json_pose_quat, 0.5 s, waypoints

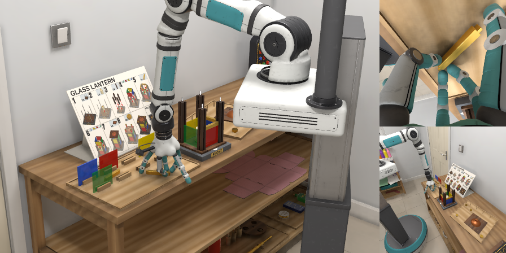R 459 -205 25, -3 -15 -99, -18 -97 15, 16, tips 0 -16 144, 89 -29 145, 9 12 144, -10 14 145, -99 -32 141. Base. Camera -44 1577 988, 21 -90 -39, -97 -24 1
{"arm": {"position": [0.459, -0.205, 0.025], "rotation": [0.076, 0.993, -0.093, -0.009], "gripper": 0.016, "thumb": [0.000, -0.016, 0.144], "index": [0.089, -0.029, 0.145], "middle": [0.009, 0.012, 0.144], "ring": [-0.010, 0.014, 0.145], "little": [-0.099, -0.032, 0.141]}, "base": [0.000, 0.000, 0.000]}

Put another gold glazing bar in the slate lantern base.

{"arm": {"rotation": [0.077, 0.993, -0.091, -0.008], "gripper": 0.022, "thumb": [0.000, -0.019, 0.146], "index": [0.112, -0.036, 0.130], "middle": [0.011, 0.015, 0.146], "ring": [-0.011, 0.015, 0.146], "little": [-0.110, -0.036, 0.132]}}
